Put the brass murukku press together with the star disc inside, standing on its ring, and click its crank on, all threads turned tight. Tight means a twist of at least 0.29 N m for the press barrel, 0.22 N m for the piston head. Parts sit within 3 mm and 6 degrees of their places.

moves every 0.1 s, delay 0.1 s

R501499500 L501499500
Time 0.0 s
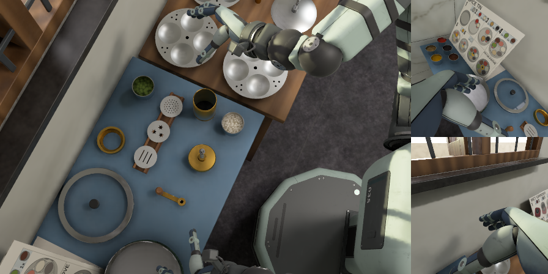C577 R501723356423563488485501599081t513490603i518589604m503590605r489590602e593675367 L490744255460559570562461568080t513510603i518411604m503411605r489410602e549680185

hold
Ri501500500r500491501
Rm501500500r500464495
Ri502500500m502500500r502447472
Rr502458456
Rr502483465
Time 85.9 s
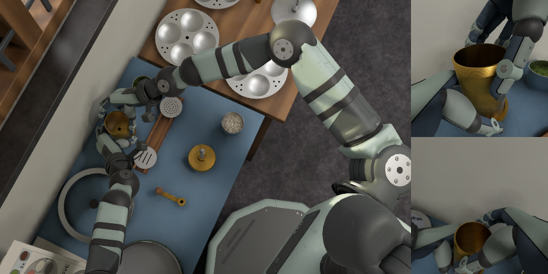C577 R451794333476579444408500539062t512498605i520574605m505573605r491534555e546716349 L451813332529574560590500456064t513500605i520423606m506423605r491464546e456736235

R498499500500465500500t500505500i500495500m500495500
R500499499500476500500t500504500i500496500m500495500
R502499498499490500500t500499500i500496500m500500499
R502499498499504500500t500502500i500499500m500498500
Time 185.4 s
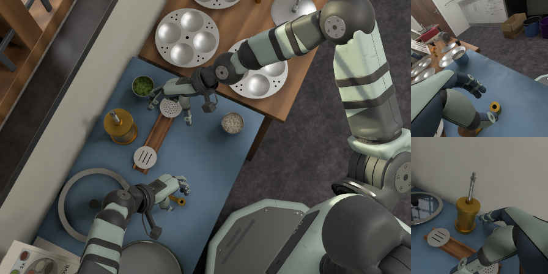C577 R484784335476582447409501542081t513489603i520589604m505590605r491534555e566694350 L488806288528594479441500420035t513485604i520437605m505437605r492466556e457710229

L503516499501499500500
L501513499
L500510499t500498500i500502500m500502500
L501506499t500495500i500505500m500505500
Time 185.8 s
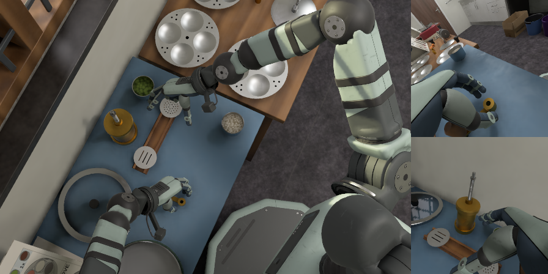C577 R484784335476582447409501542081t513489603i520589604m505590605r491534555e566694350 L489812288528594480441500419035t513485604i520437605m505437605r492466556e456714231

L501503499t500495500m500505500
Lt500495500i500505500m500505500
Lt500496500i500505500m500505500
Lt500496500i500505500m500505500
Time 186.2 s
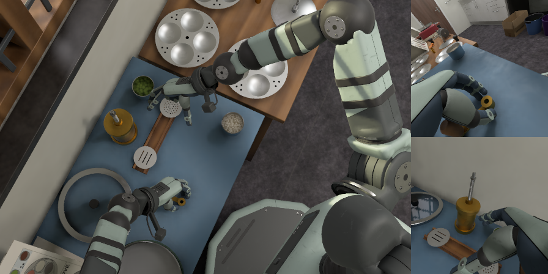C577 R484784335476582447409501542081t513489603i520589604m505590605r491534555e566694350 L489813288528594480441500419024t513479604i520443605m505443605r492466556e456715231

Lt500496500i500505500m500505500
Lt500496500i500505500m500505500
Lt500496500i500505500m500505500
Lt500501500i500500499m500505500
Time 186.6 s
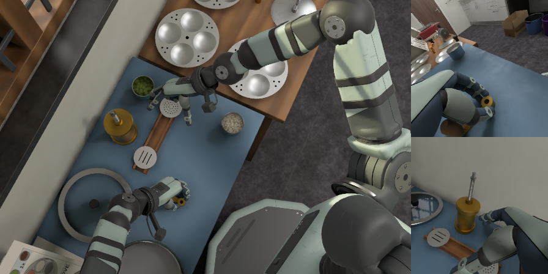C577 R484784335476582447409501542081t513489603i520589604m505590605r491534555e566694350 L489813288528594480441500419014t513476605i520448606m505449605r492466556e456715231

Lm500505500
Lt500494499i500504499m500501499
Lt501486497i499507499m500503498r500500498
Lt501488497m500502498
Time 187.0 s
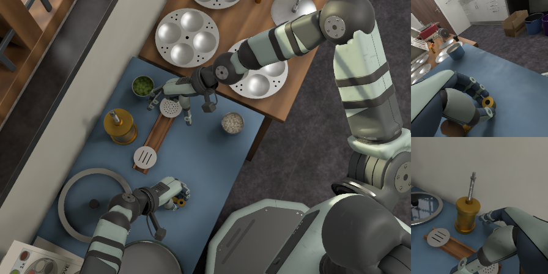C577 R484784335476582447409501542081t513489603i520589604m505590605r491534555e566694350 L489813288528594480441500419013t513476605i520449605m505451606r492466556e456715231

Lt501488497i499507498m499504498r500500497
hold
L502500500t501488497i499508498r500500498
Lt501487496m500504498r500500498
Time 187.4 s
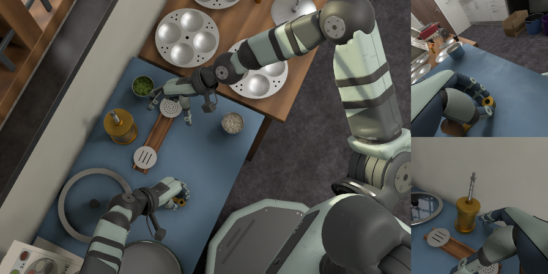C577 R484784335476582447409501542081t513489603i520589604m505590605r491534555e566694350 L489813288528594480441500419011t513475605i520449606m505452605r492466552e456715231

Li498508497r500500498
Lr500500498
Lm500504498r500500498
L500498499t502486495r500499498
L500496499i498509497r500499498
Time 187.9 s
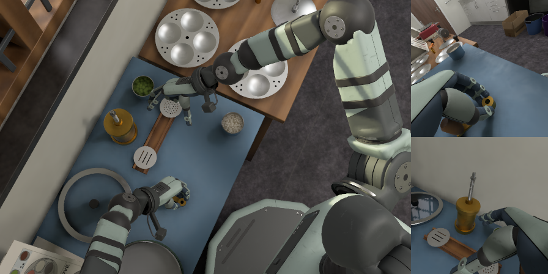C577 R484784335476582447409501542081t513489603i520589604m505590605r491534555e566694350 L489813288528594480441500419011t512474605i520449605m505452605r492466550e456715231

L498488502500496500500m500505498
L494477506500488500500t502486496r500499499
L489469511500478500500i499510497r500499499
L486465515500471501500t502485496
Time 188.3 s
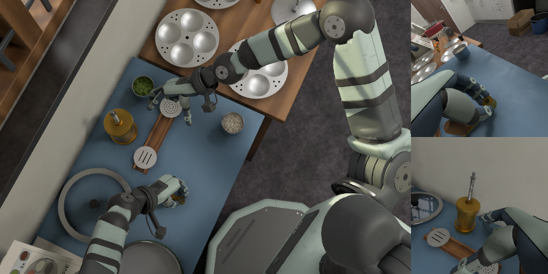C577 R484784335476582447409501542081t513489603i520589604m505590605r491534555e566694350 L488808289529594482448500415010t512474604i520449606m505452605r492465548e456712228

L483463518500467501500t502484495i498511496
L481464519500466500500
L480466521500466500500t503485495e505484487
L480467522500466500500e507483495
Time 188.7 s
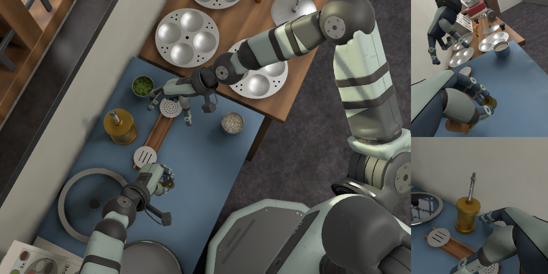C577 R484784335476582447409501542081t513489603i520589604m505590605r491534555e566694350 L480792297534594497493500400010t512473604i520449606m505452605r492464547e457703218

L480467522500466500500e510480503
L480467522499466501500e514478511
L479469523499465501500
L479470524500465501500
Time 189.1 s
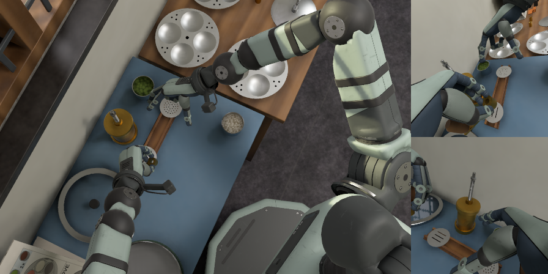C577 R484784335476582448409501542081t513489603i520589604m505590605r491534555e566694350 L471778308531594514542500409010t512473604i520449606m505452605r492464547e461694218

L478470525500465501500
L478471525500466501500
L478476525500468500500
L479484523500471500500
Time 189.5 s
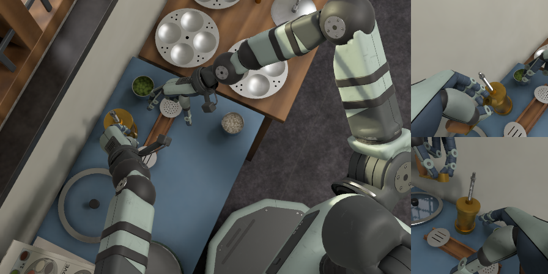C577 R484784335476582447409501542081t513489603i520589604m505590605r491534555e566694350 L460764321518594529585500447010t512474604i520449606m505452605r492464547e474685234

L485492517500478501500
L492498509500488501500
L497501503500495500500
hold
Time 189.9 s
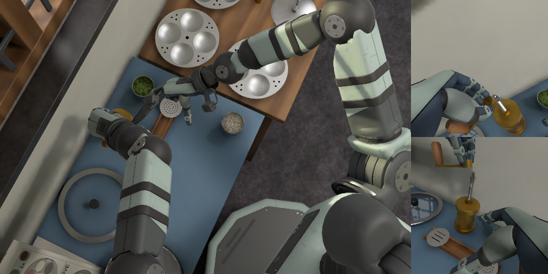C577 R484784335476582447409501542081t513489603i520589604m505590605r491534555e566694350 L455761328510594532596500471010t512474604i520449606m505452605r492464547e479685243

Lt504485495i498512495m500504498
R500499499 L500499498500500501500
hold
hold
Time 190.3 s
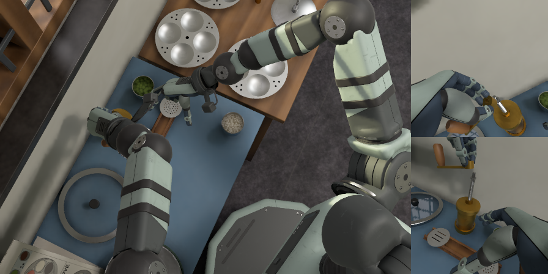C577 R484784335476582447409501542081t513489603i520589604m505590605r491534555e566694350 L454762328509594533596500472010t512474604i521449605m505453605r492464547e480686244

L500499500499501501500
L499499501497503502500
L498499503495506504500
L497499506493508506500
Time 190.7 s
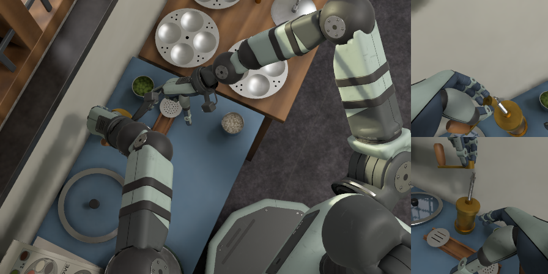C577 R484784335476582447409501542081t513489603i520589604m505590605r491534555e566694350 L454762329508595530595501470010t513474604i521449605m505453605r492464547e480686245

L497500507491509507500
L497501506490509507500i497512496m500503499
L498501504491509507500
L498501502493508506500
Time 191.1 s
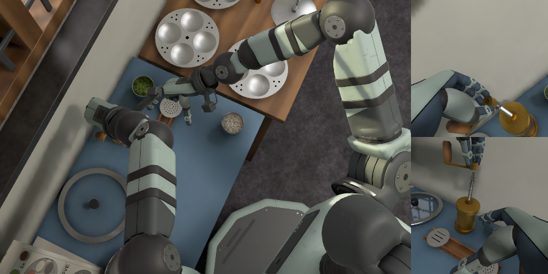C577 R484784335476582447409501542081t513489603i520589604m505590605r491534555e566694350 L452762331502598517590506458010t513474604i521449605m505453605r492464547e484687250

L499500501496505503500
L500501499
hold
hold
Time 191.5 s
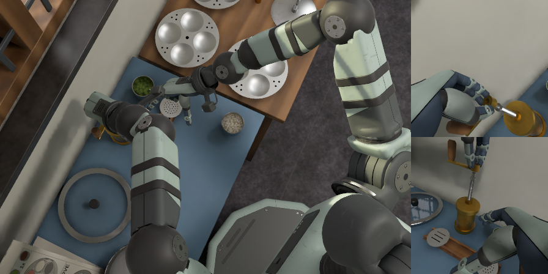C577 R484784335476582447409501542081t513489603i520589604m505590605r491534555e566694350 L451763332497599510586508450010t513474604i520449606m505453605r492464547e486687252

hold
hold
hold
L500499497
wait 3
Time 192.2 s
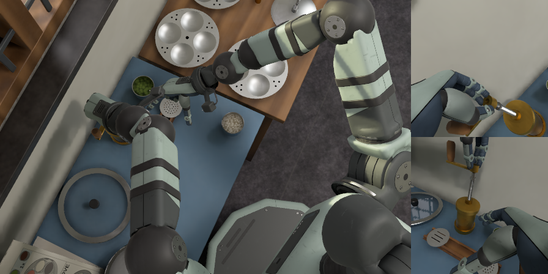C577 R484784335476582447409501542081t513489603i520589604m505590605r491534555e566694350 L451763332497599511587507450010t513474604i520449606m505453605r492464547e486687252

hold
L501500499
L501502499
L501503498
L500504498
L500504498
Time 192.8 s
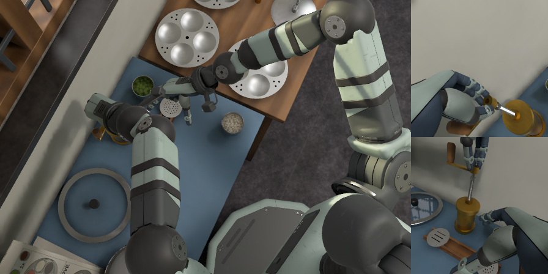C577 R484784335476582447409501542081t513489603i520589604m505590605r491534555e566694350 L452764332497599511587507450010t513474604i520449606m505453605r492464547e486687252

L500504499i497513495m500502499
L500503499
L500502498
L500501498
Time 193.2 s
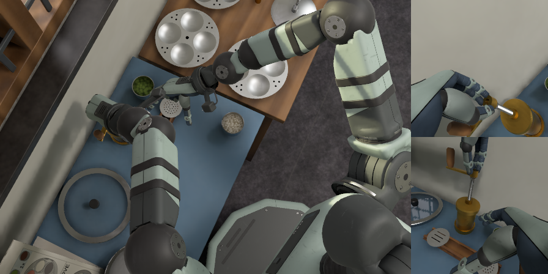C577 R484784335476582447409501542081t513489603i520589604m505590605r491534555e566694350 L452766332497599511587507450010t513474605i519449606m505453605r492464547e486688253

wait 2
Lt501492498i499507498m500501500
Lt500499500i500501500m500500501
Lt500501500i500499500m500499500
hold
Lt500500499i500499500m500498500
Lt500501500i500499500m500498500
Lt500504500i500495500m500495500
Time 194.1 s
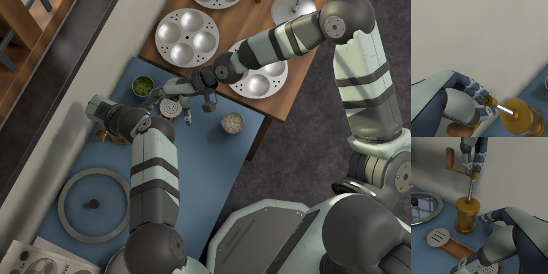C577 R484784335476582447409501542081t513489603i520589604m505590605r491534555e566694350 L451766332497599510587508450015t513476605i519447606m505451605r492464547e486689253

Lt500505500m500493500r500501504
Lt500502500m500494500
Lt500499500i500499500m500496500r500501505
Lr500501504
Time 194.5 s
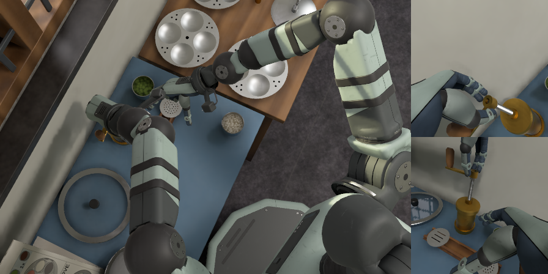C577 R484784335476582447409501542081t513489603i520589604m505590605r491534555e566694350 L451766332497599510587508450024t513480605i519442606m505444605r492465551e486689253

Lt499499500r500501504
L501499499t499502500i501498500m500497500
L502497500t500503500i501497500m500496500
L502495501t500503500m500497500
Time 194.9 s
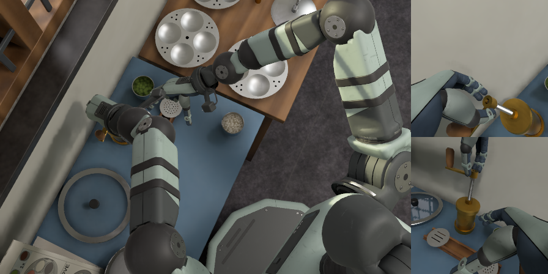C577 R484784335476582447409501542081t513489603i520589604m505590605r491534555e566694350 L452766332497599510587507450025t513480605i520441606m505442605r492466555e486689253

L501492500
L500491499
L498490499
L496492500
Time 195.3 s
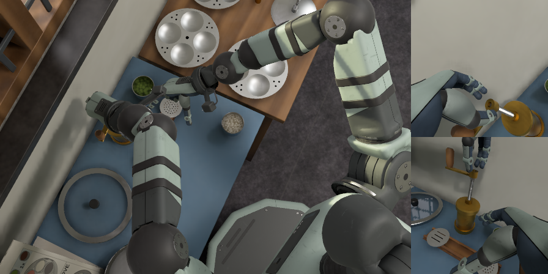C577 R484784335476582447409501542081t513489603i520589604m505590605r491534555e566694350 L452763333497599511586508450030t513482605i520439606m505439605r492466555e487688253

L494496501
L494500502
L495502502
L496505501
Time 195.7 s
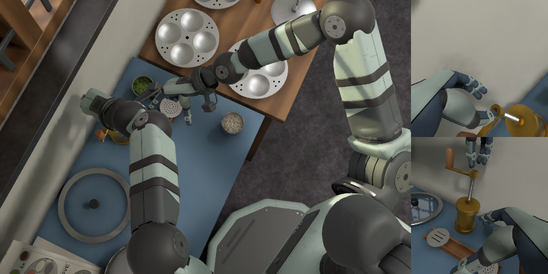C577 R484784335476582447409501542081t513489603i520589604m505590605r491534555e566694350 L449762334497599510587507450030t513482605i520439606m505439605r492466555e487688253

L498509499
L500512498
L501515498
L500519498
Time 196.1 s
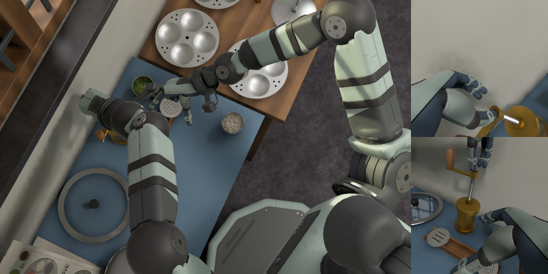C577 R485784335476582448409500542081t513489603i520589604m505590605r491534555e566694350 L449764335497599511587508451029t513481604i520439606m505439605r492466555e486690254

L499522499499500500500
L498522499t500502501
L499523499t500502501
L499519499t500503501
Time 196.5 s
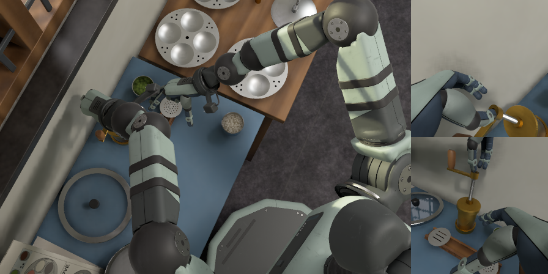C577 R485784335476582448409500542081t513489603i520589604m505590605r491534555e566694350 L449764335498599512587508451028t513481603i520439606m505439605r492466555e485691255

L499513499t500503502
L499506499
L500499499t500503502
L502495498e499498498
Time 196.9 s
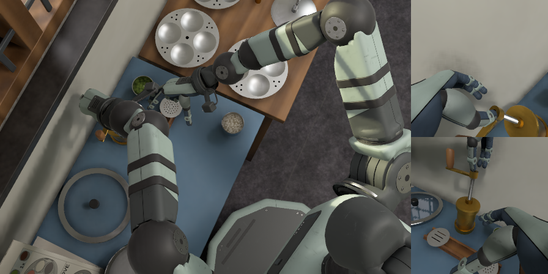C577 R484784335476582447409501542081t513489603i520589604m505590605r491534555e566694350 L449764335498599510587507451030t513482605i520439606m505439605r492466555e486690255

L504493496
L506493494t500499500
L508496493t500498499
L507500495
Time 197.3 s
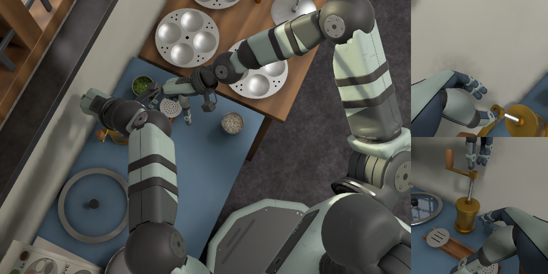C577 R484784335476582447409501542081t513489603i520589604m505590605r491534555e566694350 L450762334497599510587507450031t513483605i520439606m505439605r492466555e486689253

L505504497
L503507498
L501508498
L501508498t500496500i500506499m500503500
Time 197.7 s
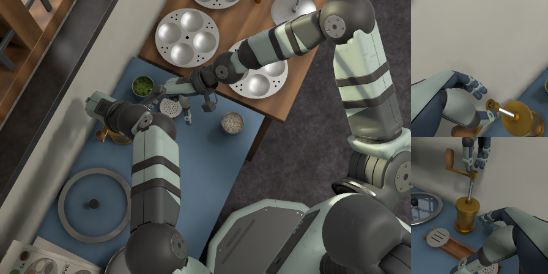C577 R484784335476582447409501542081t513489603i520589604m505590605r491534555e566694350 L452764333497599510587508451030t513482605i520439606m505439605r492466555e486688253

L501507498t500495500i500507499m500505500
L500504498500499500500t500495500i500506500m500505500
L500501498500498500500t500496500i500505500m500505500
L500500498t500496500i500505500m500505500
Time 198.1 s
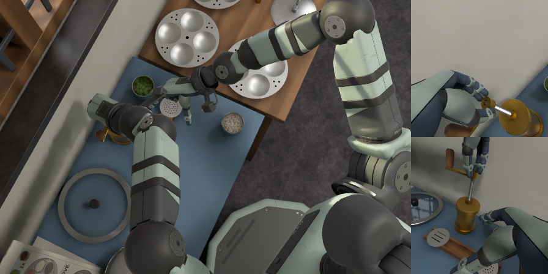C577 R484784335476582447409501542081t513489603i520589604m505590605r491534555e566694350 L452767333497599510587508451019t513477605i520446605m505444605r492466555e486689254

L500500498500501500500t500501500i500506500m500505500
Li499501500m500505500
L500500498500499500500m500505500
L501499499500499500500m500505500
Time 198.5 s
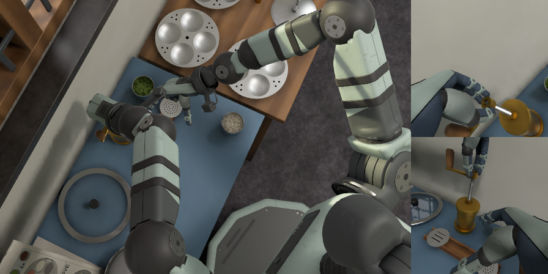C577 R484784335476582447409501542081t513489603i520589604m505590605r491534555e566694350 L452767333497599510587508451015t513478605i520449606m505450605r492466555e485690254

L501498499500501500500
L501497498t500493499i500504499m500502499
L501497498501499500500t501489497i500506498m500503497r500500498
L501497499t501491498
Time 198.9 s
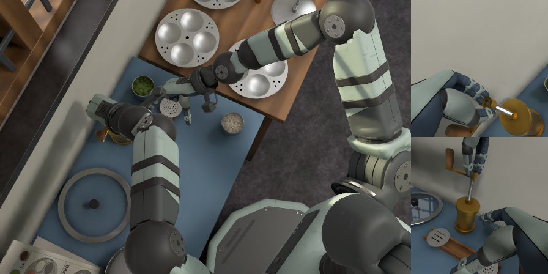C577 R484784335476582447409501542081t513489603i520589604m505590605r491534555e566694350 L452767333497599510587507451013t513477605i520450605m505452606r492466555e486689254

Lt501491497m499505497r500500497
Lt501490497i498506498
Lt501488497i498507498m499505498r500500498
Lt502487496i498508497m500506497r500500498
Lt501493499i500504499m500503499r500500499
L500498498500501500500t501500500i501500500m500499500r500500501
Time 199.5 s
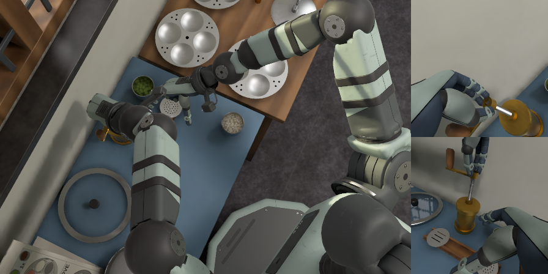C577 R484784335476582447409501542081t513489603i520589604m505590605r491534555e566694350 L452766333497599511588508452011t512476604i520450605m505453605r492466551e486689254

Lt500501500i500499500
L501499498500500500500i500499500m500499500
L501498499500499500500t500501500i500499500m500499500
L501496499i500499500m500499500
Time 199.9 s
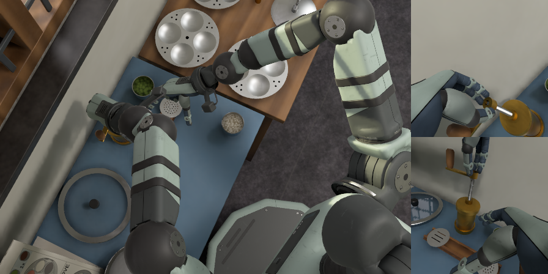C577 R484784335476582447409501542081t513489603i520589604m505590605r491534555e566694350 L452766333497599511587508452015t512478604i520448606m505451605r492466552e486689254

L506491498t500505500i500495500m500495500
L513483499t500508500i500490500m500488500r500500502
L522481494t500510500i500488500m500486500r500500503
L530486484t500511500i500488500m500486500
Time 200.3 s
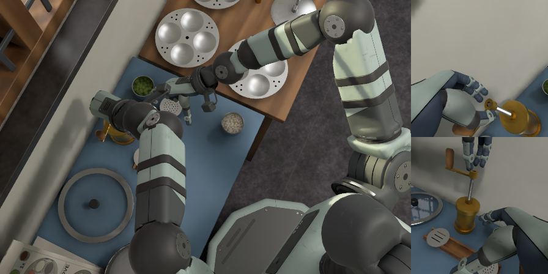C577 R484784335476582447409501542081t513489603i520589604m505590605r491534555e566694350 L456761333497599511588508452029t512483605i520441606m505443605r492466553e488687253

L532492471t501511500i500489500m500488500
L528497459t501510500i500490500m500490500r500500501
L524501451t500506500
L524502450500500500500t500502500
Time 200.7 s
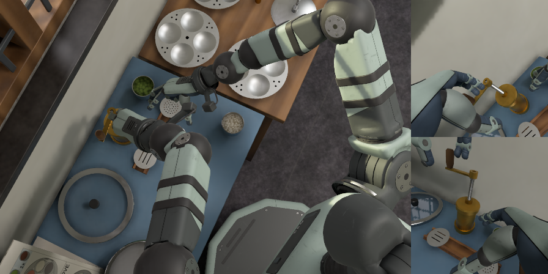C577 R484784335476582447409501542081t513489603i520589604m505590605r491534555e566694350 L468758320497599511587508452056t513496605i520427606m505428605r492466555e490678245

L525501455t500499500e501487476
L525500462e503490481
L520500471e504493487
L513500482e504495493
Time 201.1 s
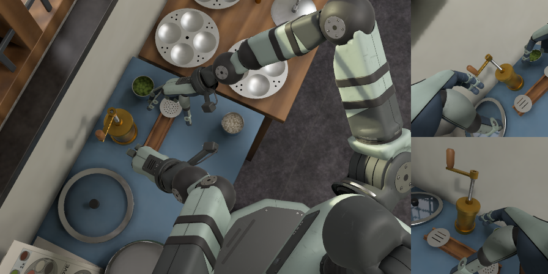C577 R484784335476582447409501542081t513489603i520589604m505590605r491534555e566694350 L479759300497599511587508452058t513496605i520426606m505426605r492466555e492671233

L506500491e502498498
L502500496
hold
hold
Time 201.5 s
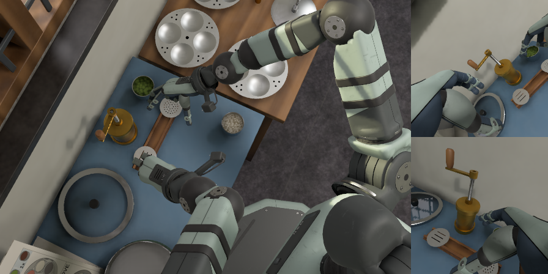C577 R484784335476582447409501542081t513489603i520589604m505590605r491534555e566694350 L481759298497599511587508452058t513496605i520426606m505426605r492466555e492670232

hold
R504497501
R507494504
R513490509
R519487514
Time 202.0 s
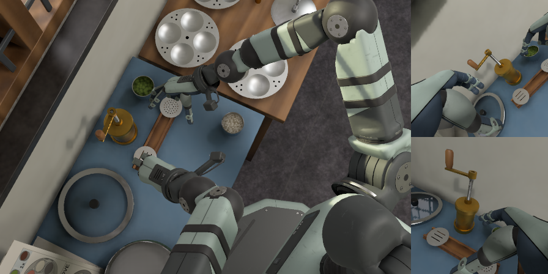C577 R486783336476582447409501542081t513489603i520589604m505590605r491534555e568693350 L481759298497599511587508452058t513496605i520426606m505426605r492466555e492670232

R524483517
R527481519
R526482519
R521485516
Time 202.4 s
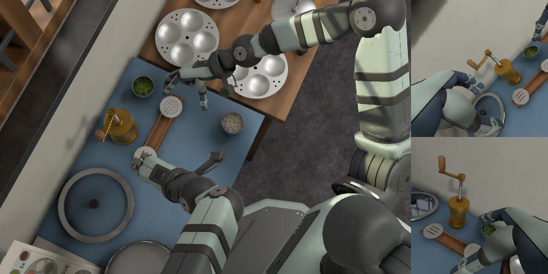C577 R495777344476582448409500542081t513489603i520589604m505590605r491534555e580689351 L481759298497599511587508452058t513496605i520426606m505426605r492466555e492670232

R515489510
R509493505
R504497502 L500499498
hold
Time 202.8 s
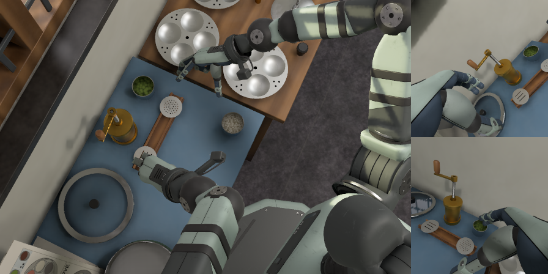C577 R502772349476582448409500542081t513489603i520589604m505590605r491534555e588687350 L481759298497599511587508452058t513496605i520426606m505426605r492466555e492670232

hold
hold
hold
R500499498
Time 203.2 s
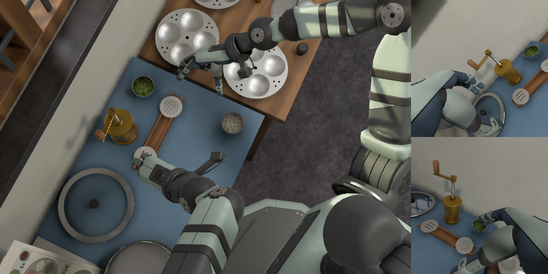C577 R502772350476582448409500542081t513489603i520589604m505590605r491534555e588687350 L481759298497599511587508452058t513496605i520426606m505426605r492466555e492670231

hold
hold
R500499498
hold
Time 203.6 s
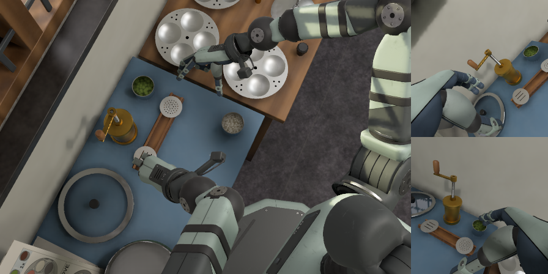C577 R502772349476582448409500542081t513489603i520589604m505590605r491534555e588687350 L481759298497599511587508452058t513496605i520426606m505426605r492466555e492670231

hold
hold
hold
hold
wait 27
done
